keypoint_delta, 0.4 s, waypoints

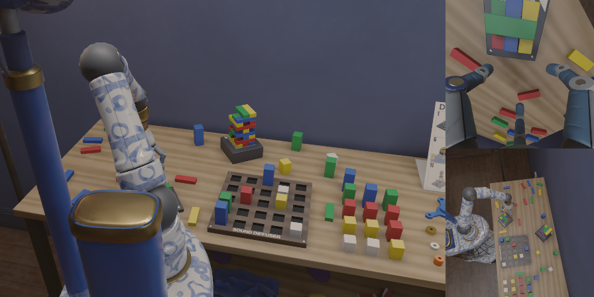R -256 824 1160, 1 100 -1, -100 1 0, 100, tips 0 -58 147, 50 29 147, -50 29 147. Base. Camera 915, 0 54 84, 100 0 0

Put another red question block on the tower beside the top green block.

R407538589501499533500499470t500500500i500501500m500500500
